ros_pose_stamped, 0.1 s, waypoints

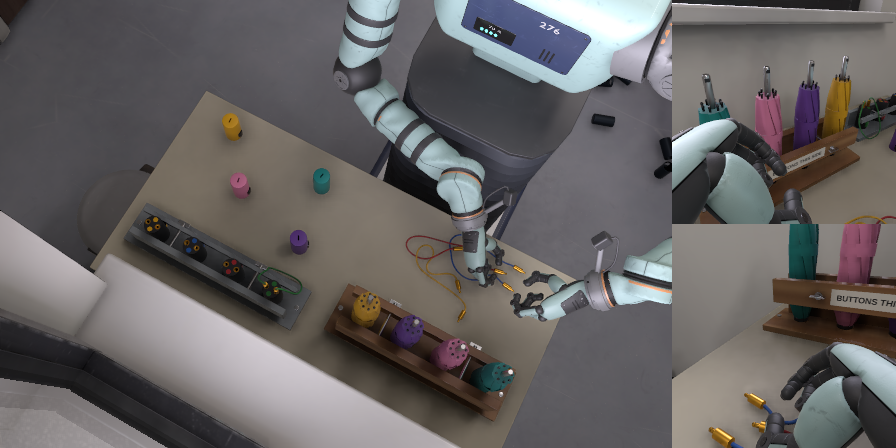R 339 169 22, -7 71 -70, 100 9 -1, 8, tips 15 25 90, 15 54 92, 5 37 63. L 400 193 181, -13 -70 -71, -98 17 0, 8, tips 15 -25 90, 15 -54 91, 5 -36 62. Base. Camera 754 12 1312, -26 -12 -96, -48 88 2
right_pose: {position: {x: 0.3395, y: 0.1686, z: 0.0220}, orientation: {x: -0.622, y: -0.681, z: -0.256, w: 0.289}}
right_gripper: {position: 0.0081}
right_thumb: {thumb_x: 0.0147, thumb_y: 0.0247, thumb_z: 0.0904}
right_index: {index_x: 0.0146, index_y: 0.0539, index_z: 0.0916}
right_middle: {middle_x: 0.0050, middle_y: 0.0368, middle_z: 0.0626}
left_pose: {position: {x: 0.4005, y: 0.1927, z: 0.1810}, orientation: {x: 0.594, y: -0.708, z: 0.245, w: 0.294}}
left_gripper: {position: 0.0082}
left_thumb: {thumb_x: 0.0147, thumb_y: -0.0246, thumb_z: 0.0904}
left_index: {index_x: 0.0146, index_y: -0.0543, index_z: 0.0914}
left_middle: {middle_x: 0.0049, middle_y: -0.0364, middle_z: 0.0617}
base: {forward: 0.0000, left: 0.0000, turn_left: 0.000}

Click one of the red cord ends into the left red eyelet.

right_pose: {position: {x: 0.3485, y: 0.1948, z: 0.0173}, orientation: {x: -0.637, y: -0.672, z: -0.244, w: 0.289}}
right_gripper: {position: 0.0084}
right_thumb: {thumb_x: 0.0148, thumb_y: 0.0255, thumb_z: 0.0907}
right_index: {index_x: 0.0147, index_y: 0.0538, index_z: 0.0918}
right_middle: {middle_x: 0.0057, middle_y: 0.0363, middle_z: 0.0621}
left_pose: {position: {x: 0.4009, y: 0.1939, z: 0.1805}, orientation: {x: 0.593, y: -0.709, z: 0.244, w: 0.294}}
left_gripper: {position: 0.0086}
left_thumb: {thumb_x: 0.0137, thumb_y: -0.0245, thumb_z: 0.0908}
left_index: {index_x: 0.0143, index_y: -0.0546, index_z: 0.0922}
left_middle: {middle_x: 0.0048, middle_y: -0.0365, middle_z: 0.0620}
base: {forward: 0.0000, left: 0.0008, turn_left: 0.000}
